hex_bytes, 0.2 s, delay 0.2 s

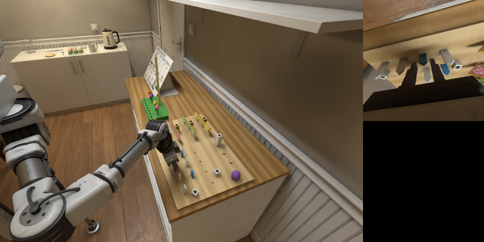R -28 614 476, 25 96 10, -37 0 93, 34. Base. Camera 1498, 0 62 78, 100 -1 0

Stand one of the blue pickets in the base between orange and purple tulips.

80B7FE82C800800800B1B800800800
